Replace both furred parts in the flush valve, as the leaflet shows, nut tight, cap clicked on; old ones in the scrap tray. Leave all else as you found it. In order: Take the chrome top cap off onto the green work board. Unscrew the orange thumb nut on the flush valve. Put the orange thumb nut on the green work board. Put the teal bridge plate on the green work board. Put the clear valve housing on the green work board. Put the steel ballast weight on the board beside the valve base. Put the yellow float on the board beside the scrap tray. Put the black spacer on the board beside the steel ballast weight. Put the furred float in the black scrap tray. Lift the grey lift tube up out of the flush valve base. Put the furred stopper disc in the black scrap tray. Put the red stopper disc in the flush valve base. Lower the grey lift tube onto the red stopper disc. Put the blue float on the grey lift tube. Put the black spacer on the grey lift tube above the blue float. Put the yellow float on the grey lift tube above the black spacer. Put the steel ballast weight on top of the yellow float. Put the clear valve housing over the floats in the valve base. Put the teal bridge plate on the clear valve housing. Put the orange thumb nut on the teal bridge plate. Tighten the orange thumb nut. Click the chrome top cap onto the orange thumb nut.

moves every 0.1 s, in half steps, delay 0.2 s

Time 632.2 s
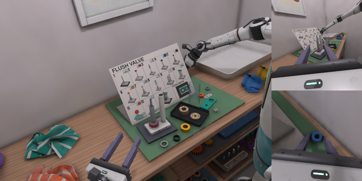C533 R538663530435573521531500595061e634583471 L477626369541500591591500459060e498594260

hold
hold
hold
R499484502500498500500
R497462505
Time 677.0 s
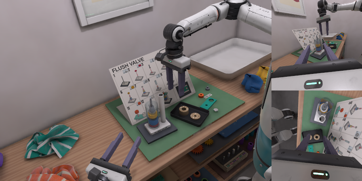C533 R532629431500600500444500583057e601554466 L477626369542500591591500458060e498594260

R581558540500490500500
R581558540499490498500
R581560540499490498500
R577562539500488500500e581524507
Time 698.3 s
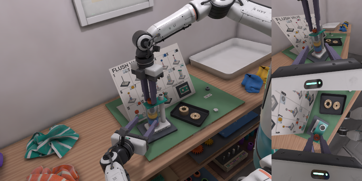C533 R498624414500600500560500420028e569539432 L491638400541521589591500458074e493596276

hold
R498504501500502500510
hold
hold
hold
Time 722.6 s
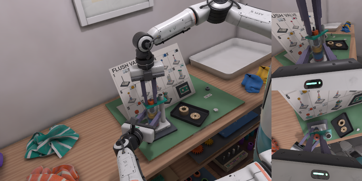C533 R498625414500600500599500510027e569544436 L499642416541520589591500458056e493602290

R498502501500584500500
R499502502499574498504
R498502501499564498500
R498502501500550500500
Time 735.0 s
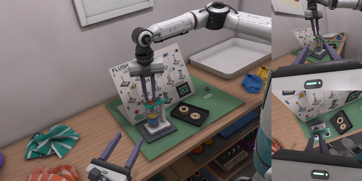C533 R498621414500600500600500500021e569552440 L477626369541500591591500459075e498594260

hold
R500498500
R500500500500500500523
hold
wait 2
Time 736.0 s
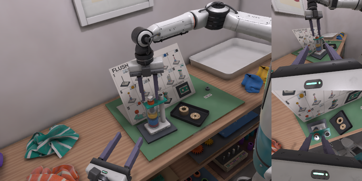C533 R498620414500600500600500500044e569552440 L477626369541500591591500459075e498594260

R500426500
R500416500
R500420500
R500442500
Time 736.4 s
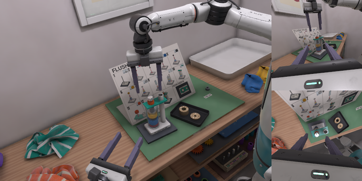C533 R498605414500600500600500500079e569545437 L477626369541500591591500459075e498594260

R500464500
R500482500
hold
hold
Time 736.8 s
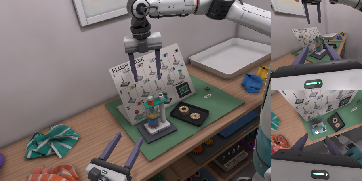C533 R498596414500600500600500500079e569541435 L477626369541500591591500459075e498594260

hold
hold
hold
hold
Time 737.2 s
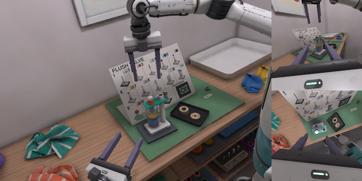C533 R498596414500600500600500500079e569541435 L477626369541500591591500459075e498594260

hold
hold
hold
hold
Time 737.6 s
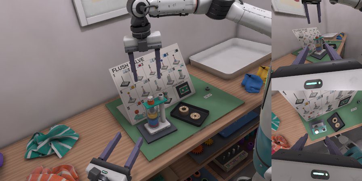C533 R498596414500600500600500500079e569541435 L477626369541500591591500459075e498594260

done
